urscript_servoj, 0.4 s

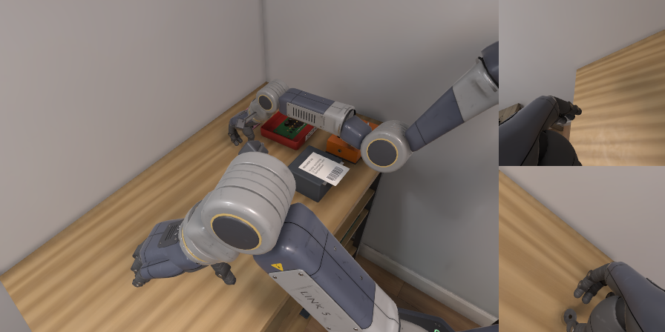R joints 3 41 26 51 -18 -53 2, 652 -368 50, 0 0 -100, 91 -42 0, 30, tips 15 24 125, 24 69 125, 6 70 126, -10 40 66, -21 39 59. L joints -4 42 -3 99 -2 -104 6, 553 154 277, 0 0 -100, -100 0 0, 96, tips 15 12 123, 21 -106 124, 4 -106 125, -13 -107 122, -28 -104 102. Torso joints 698. Base. Camera 377 324 697, 25 -66 -71, -96 -27 -9
servoj([0.0554, 0.7214, 0.4478, 0.8969, -0.3083, -0.9179, 0.0347]) # right
rq_move(175) # right
set_thumb([0.015, 0.024, 0.125]) # right
set_index([0.024, 0.069, 0.125]) # right
set_middle([0.006, 0.070, 0.126]) # right
set_ring([-0.010, 0.040, 0.066]) # right
set_little([-0.021, 0.039, 0.059]) # right
servoj([-0.0675, 0.7256, -0.0595, 1.7326, -0.0370, -1.8143, 0.1044]) # left
rq_move(0) # left
set_thumb([0.015, 0.012, 0.123]) # left
set_index([0.021, -0.106, 0.124]) # left
set_middle([0.004, -0.106, 0.125]) # left
set_ring([-0.013, -0.107, 0.122]) # left
set_little([-0.028, -0.104, 0.102]) # left
set_torso([0.698])
set_base([0.000, 0.000, 0.0000])

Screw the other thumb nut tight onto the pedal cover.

servoj([0.0646, 0.6926, 0.4503, 0.8668, -0.2990, -0.8606, 0.0354]) # right
set_middle([0.006, 0.069, 0.126]) # right
set_little([-0.021, 0.040, 0.059]) # right
servoj([-0.0674, 0.7260, -0.0595, 1.7316, -0.0369, -1.8137, 0.1043]) # left
set_base([0.000, 0.000, -0.0003])
